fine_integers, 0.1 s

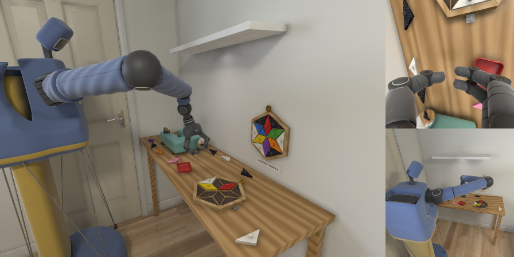R 704 -449 925, 26 -9 -96, -94 21 -28, 17, tips 0 -21 159, 15 19 160, -15 19 160. Base. Camera 162 -1351 1355, 47 84 -27, 87 -50 -4
70362,-44850,92463,-18562,23168,-3514,1675,0,-2055,15888,1517,1876,16023,-1517,1865,16017,0,0,0

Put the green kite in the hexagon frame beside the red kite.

72518,-38675,94167,-17665,22746,-4134,1628,0,-1958,15889,1517,1887,16016,-1517,1884,16019,-7,1,0
